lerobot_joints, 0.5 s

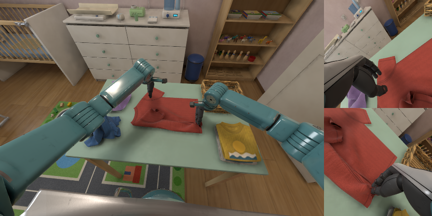R joints 60 29 -71 83 49 -78 51, 498 -156 813, -42 0 -91, 91 0 -42, 0, tips 15 40 125, 22 52 126, 4 49 126. L joints 59 8 -46 62 19 -78 43, 627 115 870, -14 1 -99, -98 -13 14, 34, tips 15 -22 124, 21 -71 125, 4 -71 125. Torso joints 325. Base. Camera 137 6 1374, 61 5 -79, 9 -100 0
{"right_j1.pos": 59.8, "right_j2.pos": 29.5, "right_j3.pos": -70.5, "right_j4.pos": 83.4, "right_j5.pos": 49.5, "right_j6.pos": -78.4, "right_j7.pos": 51.0, "right_grip.pos": 0, "right_thumb_x.pos": 15.4, "right_thumb_y.pos": 39.6, "right_thumb_z.pos": 125.3, "right_index_x.pos": 22.1, "right_index_y.pos": 51.8, "right_index_z.pos": 125.9, "right_middle_x.pos": 3.9, "right_middle_y.pos": 49.3, "right_middle_z.pos": 126.4, "left_j1.pos": 59.0, "left_j2.pos": 7.6, "left_j3.pos": -46.2, "left_j4.pos": 62.1, "left_j5.pos": 18.8, "left_j6.pos": -78.3, "left_j7.pos": 43.0, "left_grip.pos": 35, "left_thumb_x.pos": 15.4, "left_thumb_y.pos": -22.5, "left_thumb_z.pos": 124.1, "left_index_x.pos": 21.0, "left_index_y.pos": -70.9, "left_index_z.pos": 125.2, "left_middle_x.pos": 3.8, "left_middle_y.pos": -71.5, "left_middle_z.pos": 125.1, "t1.pos": 325.3, "forward.pos": 0.0, "left.pos": 0.0, "turn_left.pos": 0.0}

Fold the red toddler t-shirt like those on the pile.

{"right_j1.pos": 59.7, "right_j2.pos": 29.7, "right_j3.pos": -70.4, "right_j4.pos": 83.6, "right_j5.pos": 48.0, "right_j6.pos": -77.0, "right_j7.pos": 51.3, "right_grip.pos": 0, "right_thumb_x.pos": 16.3, "right_thumb_y.pos": 59.5, "right_thumb_z.pos": 117.8, "right_index_x.pos": 19.6, "right_index_y.pos": 40.3, "right_index_z.pos": 120.9, "right_middle_x.pos": 4.7, "right_middle_y.pos": 41.4, "right_middle_z.pos": 122.0, "left_j1.pos": 59.1, "left_j2.pos": 7.6, "left_j3.pos": -46.1, "left_j4.pos": 62.1, "left_j5.pos": 18.8, "left_j6.pos": -78.3, "left_j7.pos": 43.0, "left_grip.pos": 35, "left_thumb_x.pos": 15.3, "left_thumb_y.pos": -22.6, "left_thumb_z.pos": 124.1, "left_index_x.pos": 21.0, "left_index_y.pos": -70.8, "left_index_z.pos": 125.3, "left_middle_x.pos": 3.7, "left_middle_y.pos": -71.4, "left_middle_z.pos": 125.1, "t1.pos": 325.3, "forward.pos": 0.0, "left.pos": 0.1, "turn_left.pos": 0.0}
